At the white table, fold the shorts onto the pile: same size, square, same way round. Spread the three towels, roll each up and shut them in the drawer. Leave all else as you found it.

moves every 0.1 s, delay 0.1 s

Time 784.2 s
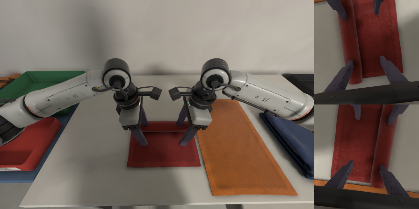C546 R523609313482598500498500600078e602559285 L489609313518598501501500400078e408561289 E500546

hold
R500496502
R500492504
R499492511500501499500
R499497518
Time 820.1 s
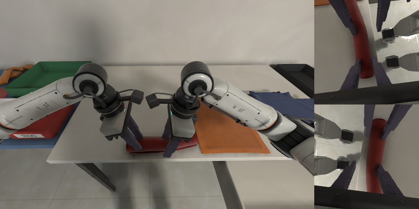C546 R508606298481598492499507600061e587572287 L485606301530595494501494400034e397564281 E500546

hold
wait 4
R499500499
hold
hold
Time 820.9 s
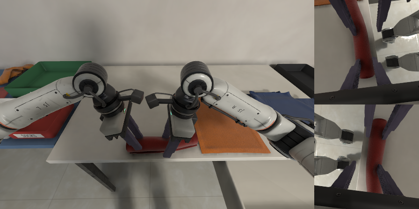C546 R508606298481598492499508600061e586573287 L485606301530595494501494400034e397564281 E500546

hold
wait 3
R500496501498500500503
R500492503496500500505e499491505
R499491507493500500500e499484508
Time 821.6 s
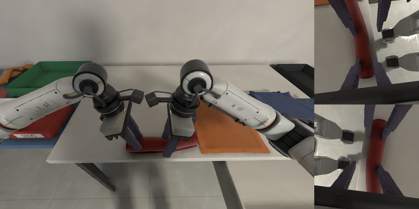C546 R508605298481598490499509600061e586573287 L485606301530595494501494400034e397564281 E500546

R499493511490500499500e497481510
R499495514487500499500e494480511
R499498515487500499500e491482510
R499501513487500499500e490483509
